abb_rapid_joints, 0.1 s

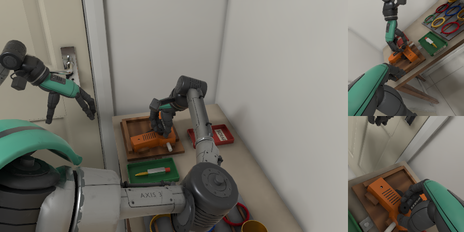R joints 69 39 -61 84 87 -67 -34, 563 -103 58, -2 -2 -100, 35 94 -2, 24, tips 16 28 124, 24 66 125, 6 67 125, -10 41 56, -22 41 51. L joints 28 28 -18 138 46 -101 6, 392 96 129, 0 0 -100, -73 69 0, 96, tips 15 12 123, 21 -106 124, 4 -106 125, -13 -107 122, -28 -104 102. Torso joints 233. Base. Camera -71 -519 659, 70 41 -58, 53 -85 3
T_ROB_R: MoveAbsJ [69.4,38.7,-61.2,83.8,87.0,-67.0,-34.1], vmax, fine, tool0;
T_ROB_R: g_MoveTo 23.7;
T_ROB_R: Set_thumb [15.9,27.7,123.9];
T_ROB_R: Set_index [24.0,65.9,124.7];
T_ROB_R: Set_middle [6.5,66.9,124.8];
T_ROB_R: Set_ring [-9.9,41.2,56.3];
T_ROB_R: Set_little [-22.1,40.7,51.1];
T_ROB_L: MoveAbsJ [27.5,27.6,-17.9,137.8,45.7,-101.3,5.8], vmax, fine, tool0;
T_ROB_L: g_MoveTo 96.0;
T_ROB_L: Set_thumb [15.0,12.0,123.1];
T_ROB_L: Set_index [21.1,-105.7,124.2];
T_ROB_L: Set_middle [4.0,-106.2,125.3];
T_ROB_L: Set_ring [-12.6,-106.9,121.5];
T_ROB_L: Set_little [-28.2,-104.4,102.2];
Set_torso [233.5];
Set_base [0.0,0.0,0.0];

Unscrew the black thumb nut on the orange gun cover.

T_ROB_R: MoveAbsJ [66.7,42.9,-62.0,96.4,66.4,-61.9,4.4], vmax, fine, tool0;
T_ROB_R: g_MoveTo 27.3;
T_ROB_R: Set_thumb [15.9,26.7,124.0];
T_ROB_R: Set_index [23.9,68.5,124.8];
T_ROB_R: Set_middle [6.5,68.4,124.8];
T_ROB_R: Set_ring [-10.0,41.2,56.2];
T_ROB_R: Set_little [-21.8,40.6,51.1];
T_ROB_L: MoveAbsJ [27.6,27.6,-17.9,137.8,45.7,-101.4,5.8], vmax, fine, tool0;
Set_base [-0.1,0.0,0.0];
